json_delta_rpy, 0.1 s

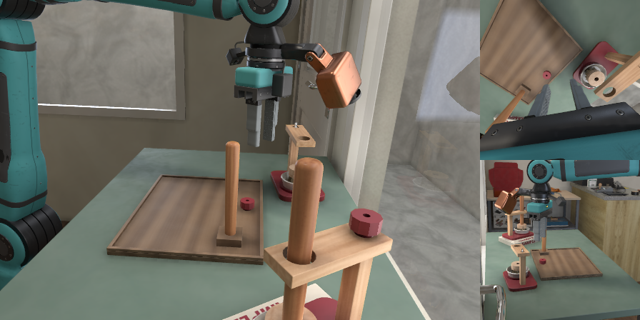R 677 -133 133, 0 0 -100, 52 86 0, 39. Camera 695 -722 299, -9 94 -34, 99 11 4

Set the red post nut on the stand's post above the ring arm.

{"arm": {"position": {"x": -2.8, "y": -8.0, "z": -13.3}, "rotation": {"roll": 0.1, "pitch": 0.0, "yaw": 5.5}}}
